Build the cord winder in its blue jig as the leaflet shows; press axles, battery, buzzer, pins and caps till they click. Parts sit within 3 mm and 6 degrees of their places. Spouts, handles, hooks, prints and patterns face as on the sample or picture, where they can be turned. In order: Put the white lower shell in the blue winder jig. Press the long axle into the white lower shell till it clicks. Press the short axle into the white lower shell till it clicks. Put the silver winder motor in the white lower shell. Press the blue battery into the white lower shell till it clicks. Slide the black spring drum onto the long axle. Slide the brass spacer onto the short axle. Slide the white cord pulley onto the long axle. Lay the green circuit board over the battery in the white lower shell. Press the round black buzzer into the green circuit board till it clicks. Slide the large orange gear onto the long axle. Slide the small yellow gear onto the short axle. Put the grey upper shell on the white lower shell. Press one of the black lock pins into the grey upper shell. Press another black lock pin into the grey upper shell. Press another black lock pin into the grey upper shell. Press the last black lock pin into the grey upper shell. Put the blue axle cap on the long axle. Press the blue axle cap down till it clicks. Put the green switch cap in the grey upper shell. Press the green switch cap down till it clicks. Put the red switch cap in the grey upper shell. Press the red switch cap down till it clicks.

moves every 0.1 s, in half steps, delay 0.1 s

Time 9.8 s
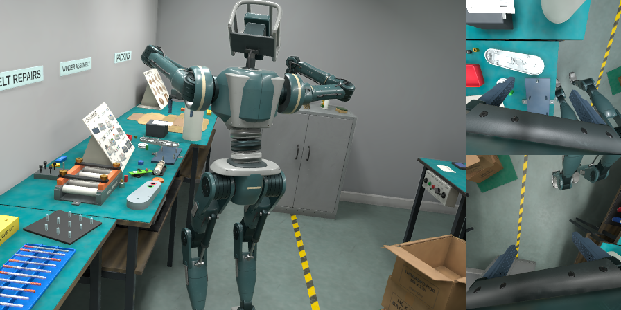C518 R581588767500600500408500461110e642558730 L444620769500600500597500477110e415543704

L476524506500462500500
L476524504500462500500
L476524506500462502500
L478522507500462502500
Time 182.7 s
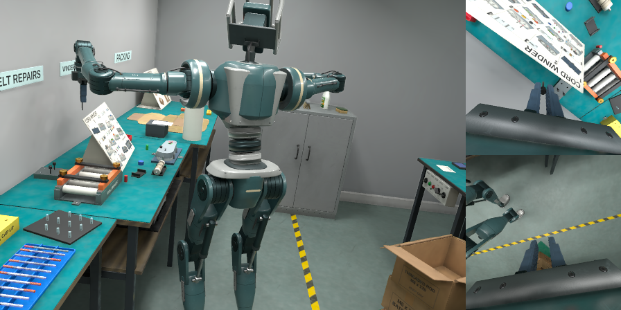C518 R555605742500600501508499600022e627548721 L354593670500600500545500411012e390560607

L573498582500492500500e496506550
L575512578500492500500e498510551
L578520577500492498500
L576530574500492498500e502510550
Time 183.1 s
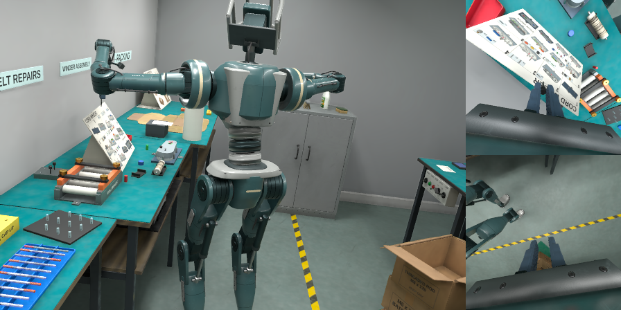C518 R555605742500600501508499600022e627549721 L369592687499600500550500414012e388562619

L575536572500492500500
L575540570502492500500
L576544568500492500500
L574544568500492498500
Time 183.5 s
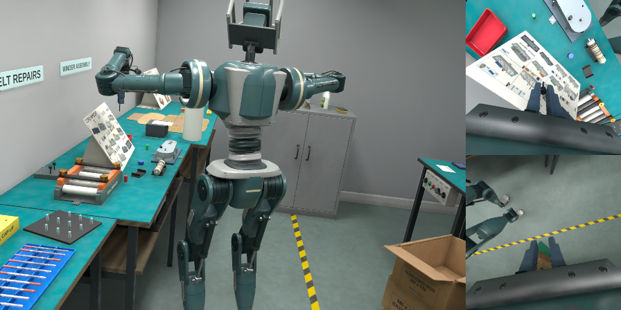C518 R555605742500600501508499600022e627548721 L385599703500600500555500417012e389566630

L574546566500494498500
L574548566500494500500
L574550566502494500500
L573550563502492500500
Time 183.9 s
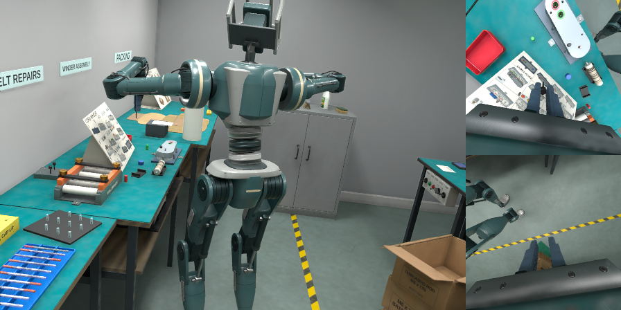C518 R555605742500600501508499600022e627548721 L401609717500600500560499420012e393571644

L573552563500492500500
L573552563500494500500
L573552563502494500500
L572554561502494500500
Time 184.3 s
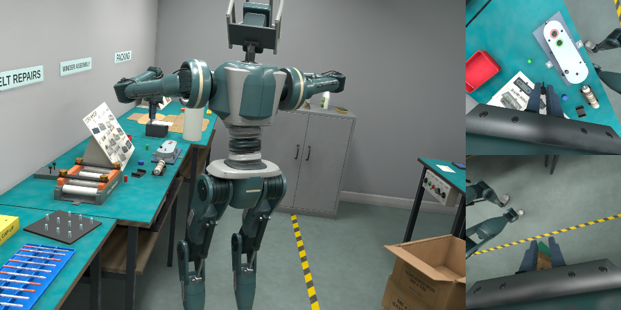C518 R555605742500600501508499600022e627548721 L417620731501600499564499423012e401577658

L568558558500494500500
L554560546500494500500
L539556534
L520546519
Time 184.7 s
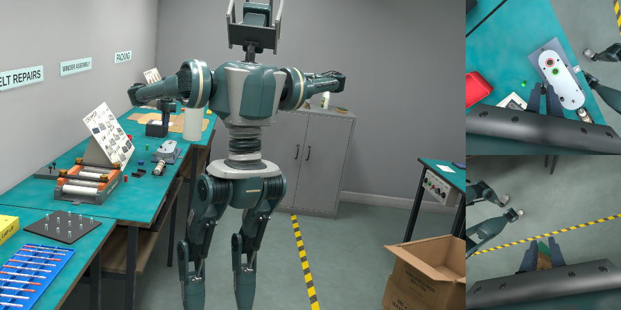C518 R555605742500600501508499600022e627548721 L431632743500600499567499426012e411582670

L507536506
L500520500
hold
hold
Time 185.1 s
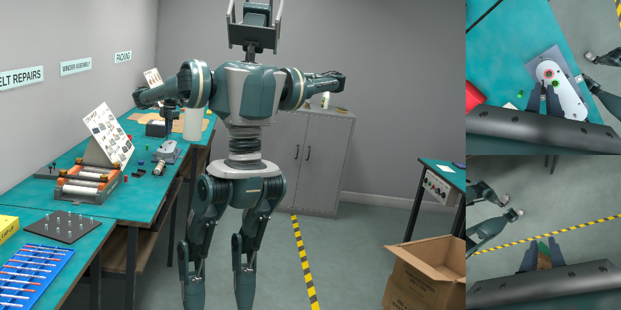C518 R555605742500600501508499600022e627548721 L434640745500600500568500426012e414585672

L500500500
hold
L500502500500500500490
L500506500
L500510502
L500512502
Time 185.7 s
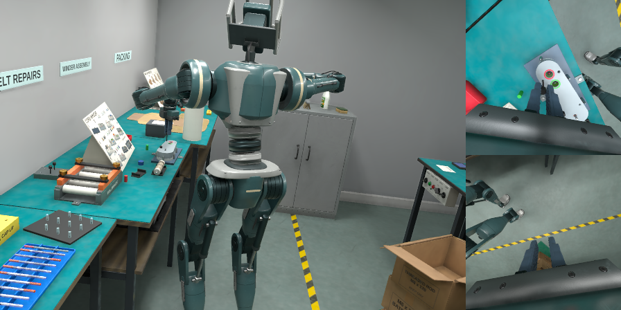C518 R555605742500600500508500600022e627548721 L433641745500600500568500426012e414585672

L500512500
L500510498
L500510500
L500510500
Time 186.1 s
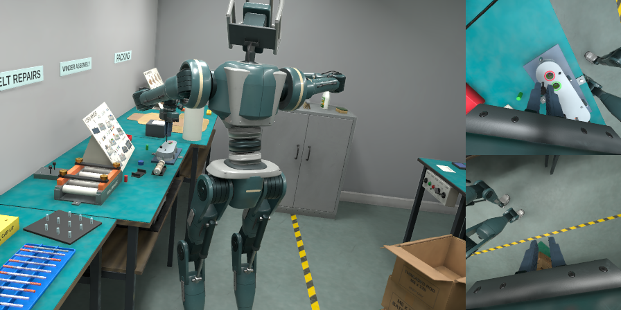C518 R555605742500600500508500600022e627548721 L434643745500600500568500426012e415586672

L500512500
L500510500
L500510500
L500514500
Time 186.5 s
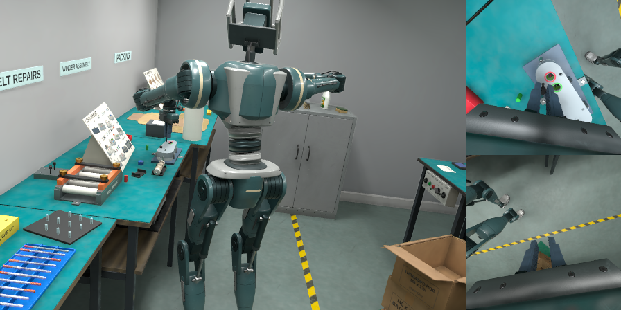C518 R555605742500600501508499600022e627548721 L433645745500600500568500426012e415586672

L500516500
L500514500
L500514500
L500518500
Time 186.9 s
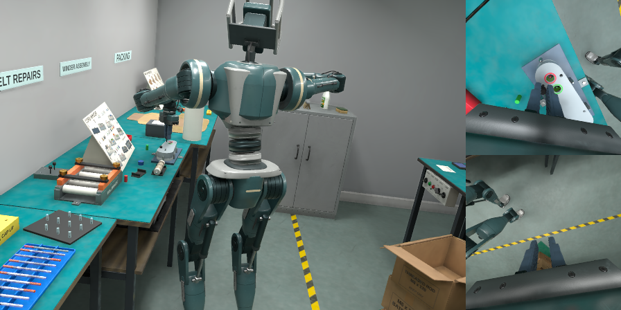C518 R555605742500600501508499600022e627548721 L434647745500600500568500426011e416587672

L498520500
L498524500
L499526498
L499524498
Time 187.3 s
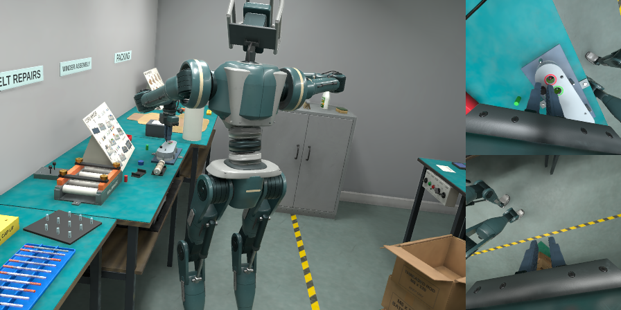C518 R555605742500600501508499600022e627548721 L434649745501600500568500426012e416587672

L499524498
L499524498
L499522498500500500500
hold
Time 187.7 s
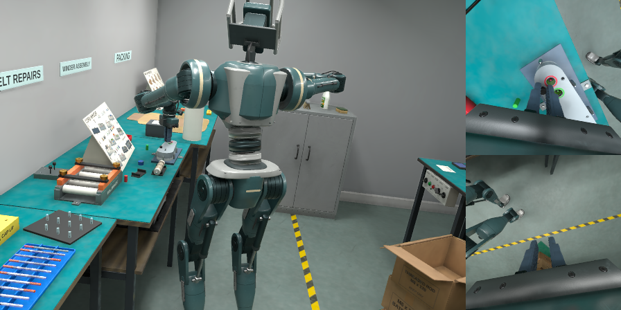C518 R555605742500600501508499600022e627548721 L434650745500600500568500426012e417588672

hold
L500508500
L500502500500500500510
L500500500
hold
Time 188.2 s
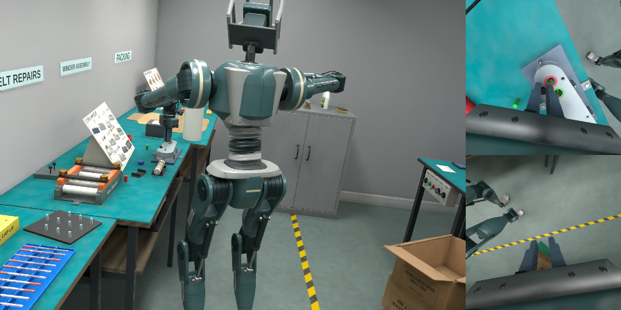C518 R555605742500600500508500600022e627549721 L434651745500600500567500426014e416588672

hold
L500496500
L500480500
L497462495498500500505
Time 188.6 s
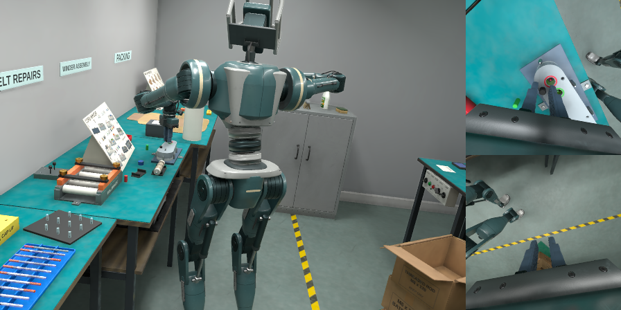C518 R555605742500600501508499600022e627548721 L434650745500600501567500426022e416588672

L489456477
L482458454500498500500
L470460431500496500500
L464464411500496500500
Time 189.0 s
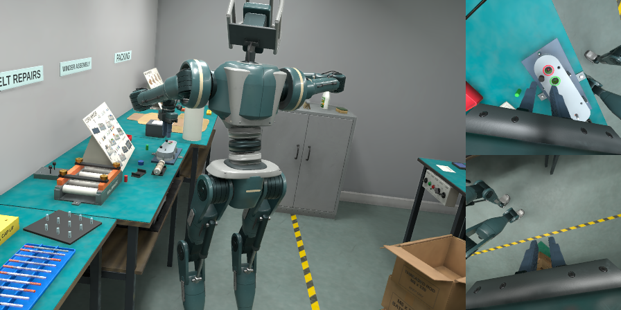C518 R555605742500600500508500600022e627548721 L432642741500600500568500427027e411586668

L460468402500496500500
L459472399498496500500
L457474399498496500500
L457474397498496500500
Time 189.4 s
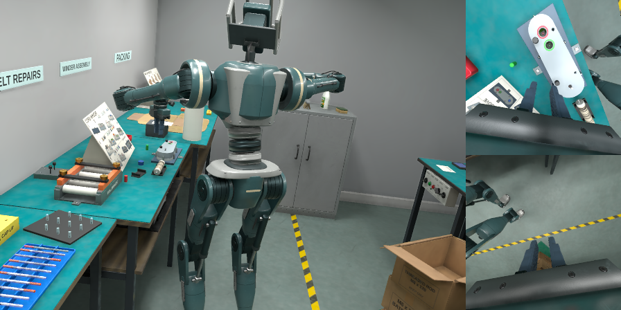C518 R555605742500600500508500600022e627548721 L424635721500600501570501429027e399583649

L459474397499496498500
L459474399499496498500
L457474399498496500500
L455474398498496500500
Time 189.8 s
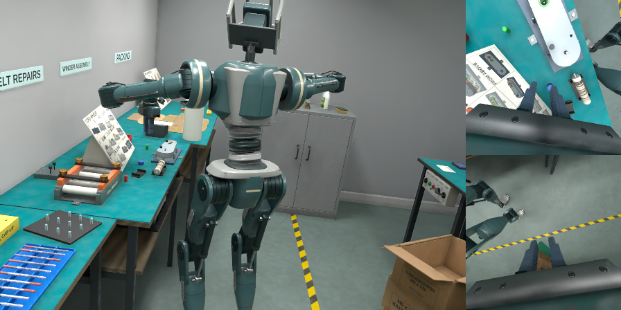C518 R555605742500600500508500600022e627548721 L415629699501600501572500431027e391577627

L455474398500496500500
L455476400500496500500
L454476402498496500500
L452476404498496500500
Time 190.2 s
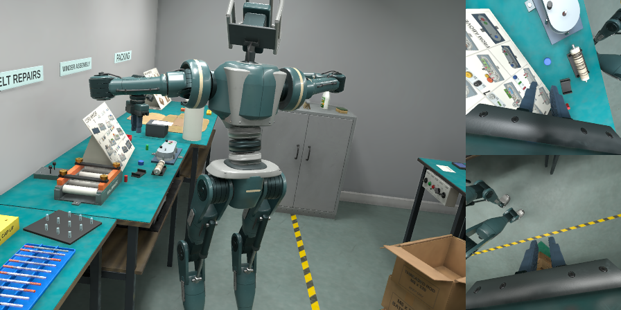C518 R555605742500600500508500600022e627548721 L405624678500600501574500433027e391564603

L448478403500496500500
L446480402500496500500
L443482406498496500500
L438486409498496500500
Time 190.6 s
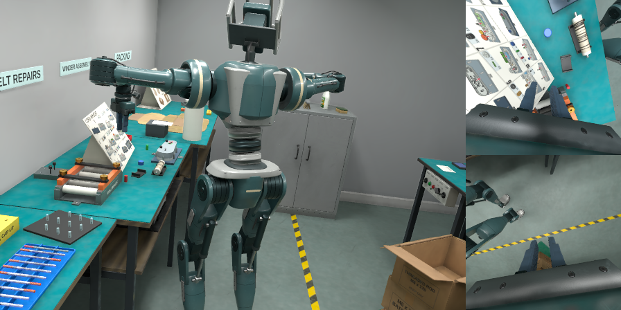C518 R555605742500600500508500600022e627548721 L395619657500600501576500435027e399547583

L431488411500496500500
L428492414500496500500
L423500419e527484474
L417508426500498500500
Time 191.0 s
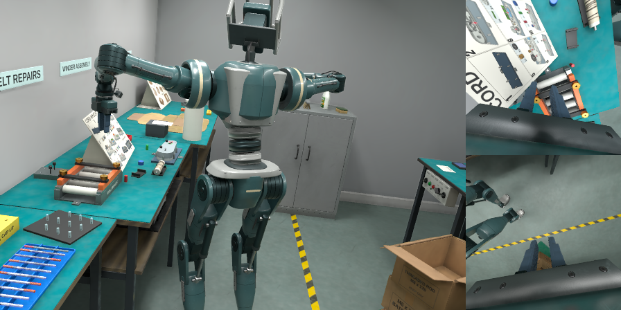C518 R555605742500600500508500600022e627548721 L381616638500600501578500437027e409536572

L411516435500498500500
L407526444
L407542459
L411556470498502501500
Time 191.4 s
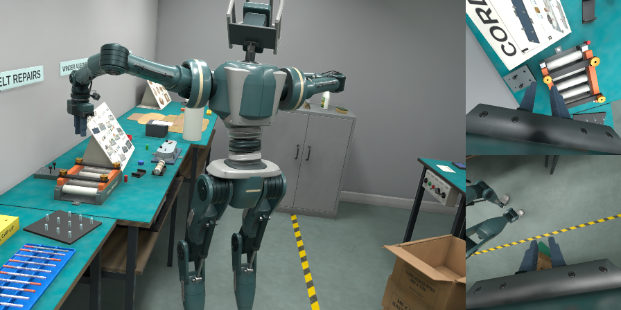C518 R555605742500600501508500600022e627548721 L362620624501600501579500438027e409537572

L418572480498506501500
L427582488500508502500
L439588497500508502500
L452586501500506502500
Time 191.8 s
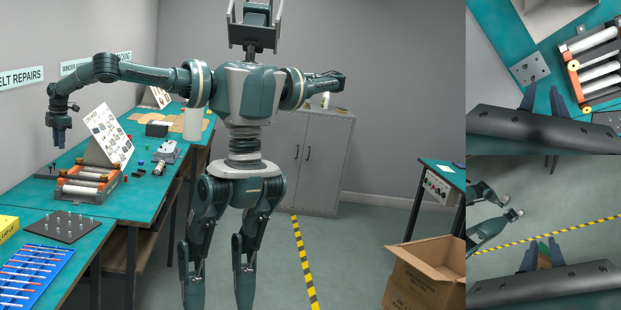C518 R555605742500600500508500600022e628548721 L345634619501600500577499436027e401546580

L472570503500504500500
L487550503
L495526503
hold
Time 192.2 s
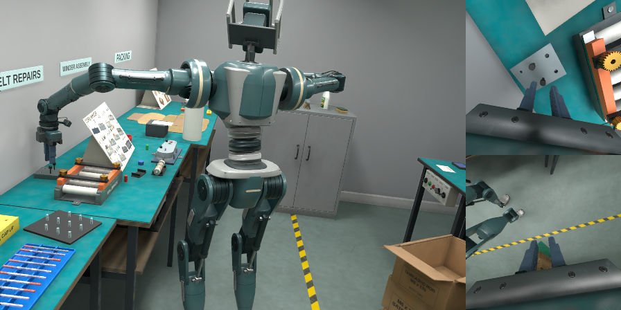C518 R555605742500600500508500600022e628548721 L338648619501600500575499434027e395555589

hold
hold
L502510499500502502500
L502518499
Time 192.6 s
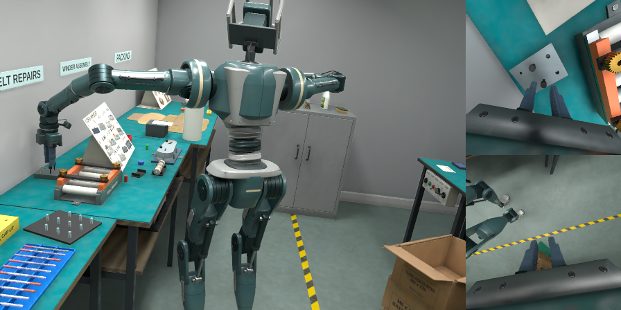C518 R555605742500600500508500600022e627548721 L338650619501600500575500433027e395556589

L502522500
L500518502
L500510500
hold
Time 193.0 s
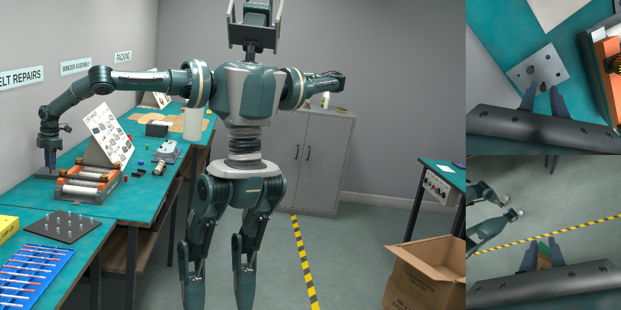C518 R555605742500600500508500600022e627548721 L338654619500600500574500433027e395557591

hold
L500500500500500500482
hold
hold
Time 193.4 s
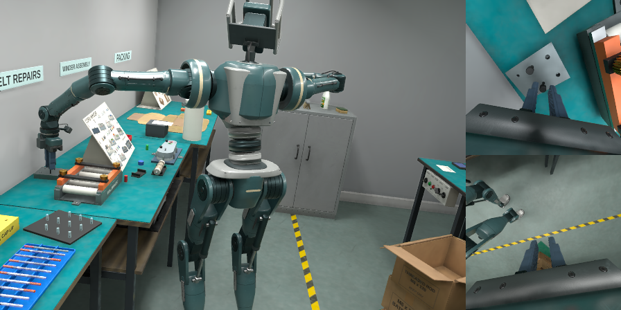C518 R555605742500600501508500600022e627548721 L338654619500600500574500433016e395557591

hold
L500500500500500500495
hold
L500500500500500500504
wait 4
L502476500
L502452500
L500436500
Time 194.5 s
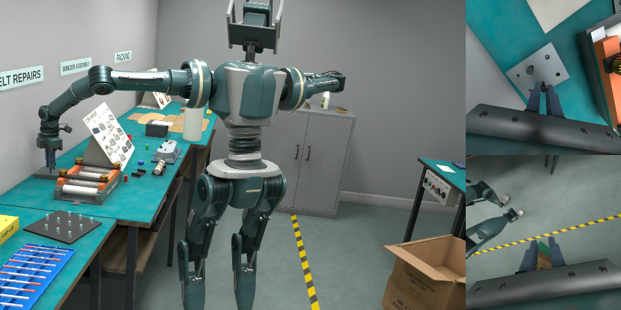C518 R555605742500600500508500600022e627548721 L338652619500600500574500433012e395556590

L502434500500500498500
L514436503500498498500
L529442507e521472466
L556444516500498500500e529468456
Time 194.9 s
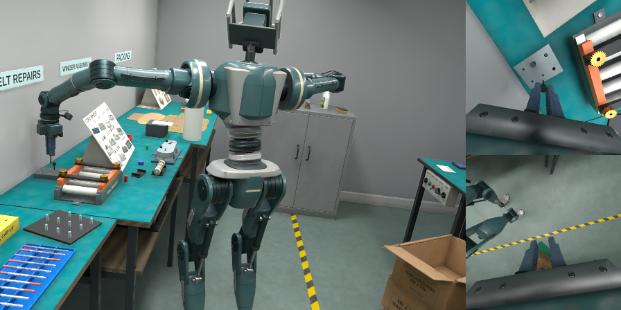C518 R555605742500600500508500600022e627548721 L339639619500600500574500433012e398550585

L577444521500496500500
L592448527500496500500
L598456530500496498500
L598464538500494498500
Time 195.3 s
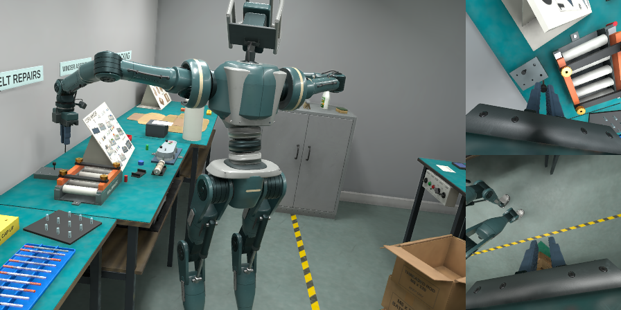C518 R555605742500600501508499600022e627548721 L354627623499600500576501435012e405542575

L596470544
L596478553500496498500
L592486560500496498500e497504503
L588494569500496498500
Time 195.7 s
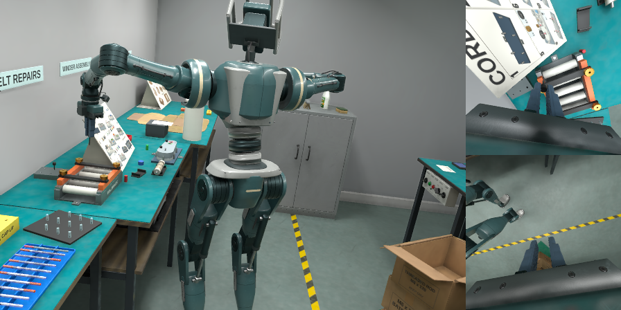C518 R555605742500600500508500600022e627548721 L374620632500600500578500437012e409537571

L582500576500496498500
L579506579500496500500
L577508581500496500500
L575512582
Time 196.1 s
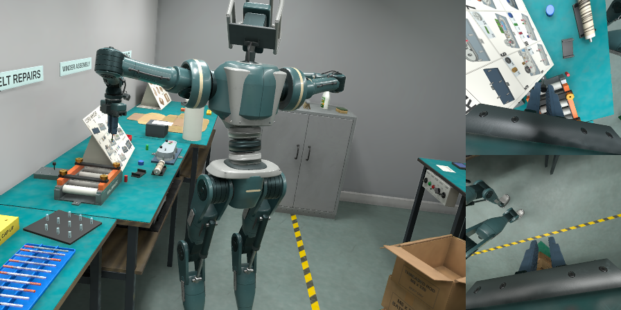C518 R555605742500600501508499600022e627548721 L392619648500600500580500440012e404542577

L570514585500496498500
L569516587
L569516587500496500500
L567516587
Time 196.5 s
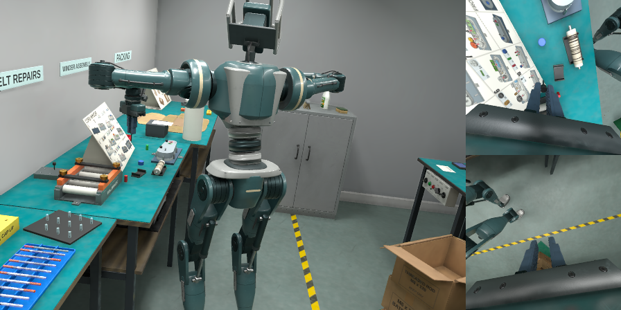C518 R555605742500600501508499600022e627548721 L407622666500600500581500442012e394556592

L567516589502496500500e485574610
L567518589e497564614
L567518589500498500500
L567518589500498500500
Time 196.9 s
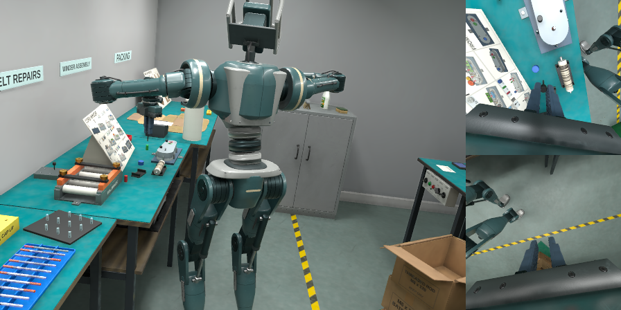C518 R555605742500600501508499600022e627548721 L421626684500600500583500444012e390572616

L565520588500496500500
L565524586
L562526583
L553534571502498500500
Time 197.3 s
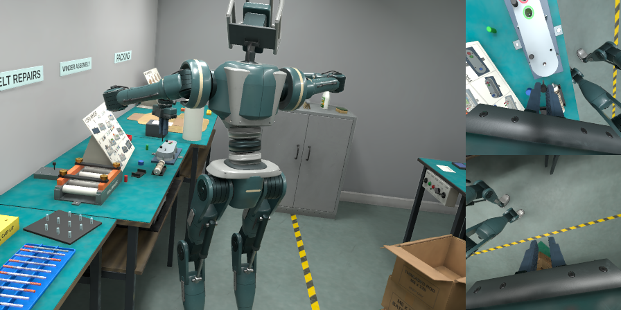C518 R555605742500600501508499600022e627548721 L435630703500600500584500446012e395583640

L539540551
L522540528
L506536510500500498500
L500522500
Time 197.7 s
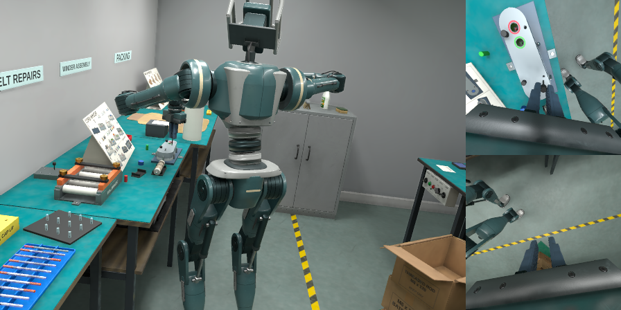C518 R555605742500600501508499600022e627548721 L444638715500600500584500446012e402588652

hold
hold
hold
L500502500500500500490
L500506502
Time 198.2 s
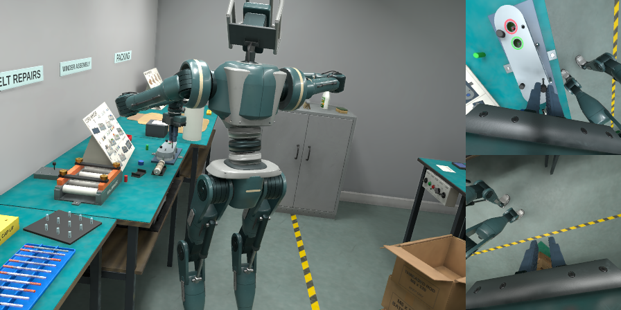C518 R555605742500600500508500600022e627548721 L444640715501600500584500446012e402589651

L500510502
L500510500
L500510498
L500512500
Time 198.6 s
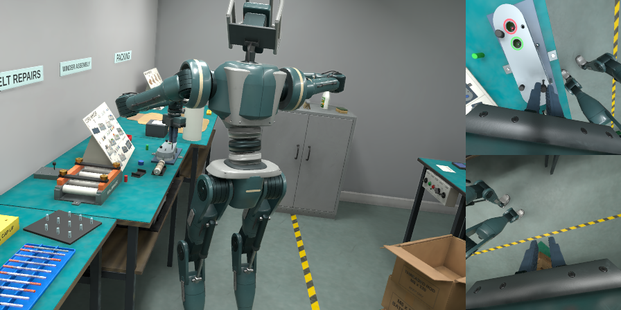C518 R555605742500600500508500600022e627548721 L444642715501600500584500446012e403590651

L500512500
L500510500
L500510500
L500510500
